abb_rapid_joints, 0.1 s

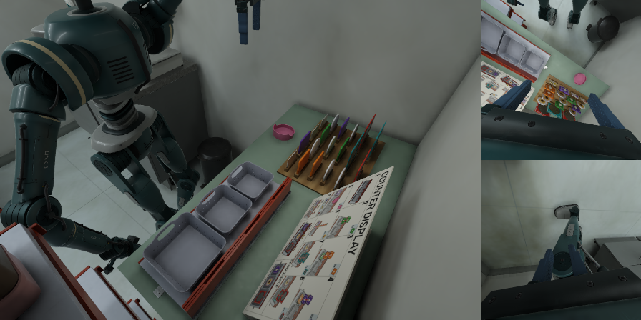R joints 17 51 -104 66 -28 12 -139, 114 -315 565, -7 41 -91, -100 2 8, 30. L joints 134 19 -111 75 -50 97 -130, 472 94 1297, 0 0 -100, 0 100 0, 110. Torso joints 478. Base. Camera 669 -584 1509, -24 66 -71, 95 31 -3
T_ROB_R: MoveAbsJ [16.7,50.6,-103.9,66.4,-28.2,11.7,-138.8], vmax, fine, tool0;
T_ROB_R: g_MoveTo 29.6;
T_ROB_L: MoveAbsJ [133.7,19.0,-111.0,74.7,-49.6,97.2,-129.5], vmax, fine, tool0;
T_ROB_L: g_MoveTo 110.0;
Set_torso [478.5];
Set_base [0.0,0.0,0.0];

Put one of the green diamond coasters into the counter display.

T_ROB_R: MoveAbsJ [16.7,50.8,-103.9,66.7,-28.2,11.4,-138.8], vmax, fine, tool0;
T_ROB_L: MoveAbsJ [133.9,19.5,-110.9,75.4,-49.6,97.1,-129.3], vmax, fine, tool0;
Set_base [22.7,-3.6,-3.7];
